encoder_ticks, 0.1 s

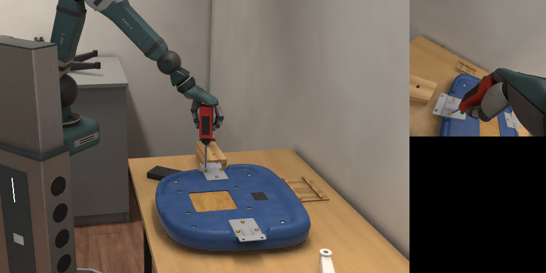R joints 65 7 127 7 3, 275 -428 230, 5 -1 -100, 37 -93 3, 36, tips 14 21 124, 22 70 125, 5 72 125. Torso joints 560. Base. Camera -1139 -1266 787, 81 48 -34, 52 -85 3
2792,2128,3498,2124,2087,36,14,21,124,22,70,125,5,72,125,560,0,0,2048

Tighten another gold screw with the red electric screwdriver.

2791,2127,3499,2120,2100,21,18,58,111,20,44,115,5,58,121,560,0,0,2048
